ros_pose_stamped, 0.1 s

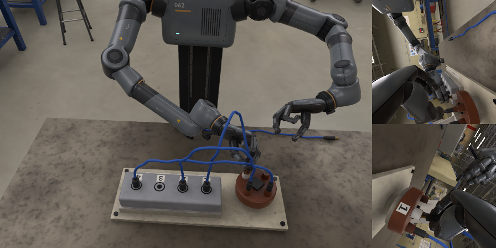R 625 196 139, 95 22 -24, -21 98 6, 0, tips 16 42 120, 24 54 124, 6 46 120, -14 43 56. L 520 310 181, 78 -39 -50, 36 92 -15, 37, tips 16 -20 123, 26 -73 125, 6 -73 125, -13 -40 67. Base. Camera 1185 77 856, -70 -8 -71, -11 99 0
right_pose: {position: {x: 0.6253, y: 0.1959, z: 0.1388}, orientation: {x: -0.066, y: 0.783, z: 0.089, w: 0.612}}
right_gripper: {position: 0.0000}
right_thumb: {thumb_x: 0.0160, thumb_y: 0.0422, thumb_z: 0.1202}
right_index: {index_x: 0.0241, index_y: 0.0540, index_z: 0.1244}
right_middle: {middle_x: 0.0056, middle_y: 0.0462, middle_z: 0.1201}
right_ring: {ring_x: -0.0136, ring_y: 0.0434, ring_z: 0.0563}
left_pose: {position: {x: 0.5202, y: 0.3104, z: 0.1814}, orientation: {x: 0.123, y: 0.857, z: -0.157, w: 0.475}}
left_gripper: {position: 0.0372}
left_thumb: {thumb_x: 0.0162, thumb_y: -0.0197, thumb_z: 0.1231}
left_index: {index_x: 0.0259, index_y: -0.0734, index_z: 0.1246}
left_middle: {middle_x: 0.0056, middle_y: -0.0734, middle_z: 0.1249}
left_ring: {ring_x: -0.0131, ring_y: -0.0403, ring_z: 0.0667}
base: {forward: 0.0000, left: 0.0000, turn_left: 0.000}

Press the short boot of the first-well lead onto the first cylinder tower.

right_pose: {position: {x: 0.6235, y: 0.1957, z: 0.1276}, orientation: {x: -0.071, y: 0.788, z: 0.088, w: 0.605}}
right_thumb: {thumb_x: 0.0213, thumb_y: 0.0697, thumb_z: 0.1058}
right_index: {index_x: 0.0221, index_y: 0.0330, index_z: 0.1152}
right_middle: {middle_x: 0.0056, middle_y: 0.0380, middle_z: 0.1146}
right_ring: {ring_x: -0.0135, ring_y: 0.0430, ring_z: 0.0564}
left_pose: {position: {x: 0.5219, y: 0.3108, z: 0.1805}, orientation: {x: 0.123, y: 0.857, z: -0.159, w: 0.475}}
left_gripper: {position: 0.0375}
left_thumb: {thumb_x: 0.0163, thumb_y: -0.0197, thumb_z: 0.1231}
left_index: {index_x: 0.0258, index_y: -0.0730, index_z: 0.1246}
left_middle: {middle_x: 0.0056, middle_y: -0.0739, middle_z: 0.1250}
left_ring: {ring_x: -0.0133, ring_y: -0.0403, ring_z: 0.0668}
